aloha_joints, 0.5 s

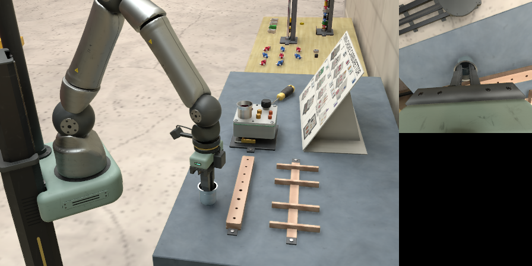R joints 25 21 -29 123 16 40 -15, 297 -317 43, 0 0 -100, 77 64 0, 16. Torso joints 478. Base. Camera -150 -1234 746, 37 80 -47, 90 -44 -4
[0.442, 0.364, -0.513, 2.152, 0.276, 0.691, -0.270, 0.14, 0.478, 0.000, 0.000, 0.000]

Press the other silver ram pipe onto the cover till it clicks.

[0.385, 0.279, -0.551, 2.119, 0.200, 0.798, -0.187, 0.21, 0.478, 0.000, 0.000, 0.000]
